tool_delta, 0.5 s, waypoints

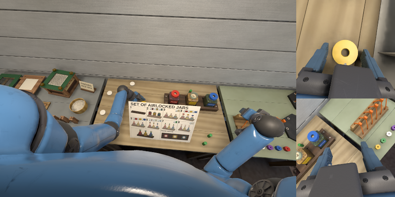R 515 571 235, 46 74 48, 71 1 -70, 68. L -42 862 457, 59 81 -3, -6 0 -100, 76. Base. Camera 887, 0 86 51, 100 0 0

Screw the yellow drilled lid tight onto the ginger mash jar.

R499500500500500500501 L498500503500500499476 B500500500
